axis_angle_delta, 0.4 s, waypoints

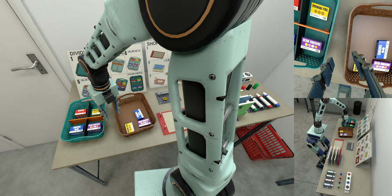R 353 267 115, 0 1 -100, 59 -80 -1, 49. Base. Camera -2 129 615, 66 -6 -75, -9 -100 0

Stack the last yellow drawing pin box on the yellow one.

position: -2.9 -6.8 -0.7; rotation: -0.01 0.01 -1.00 20.1
base: 0.0 0.0 0.0
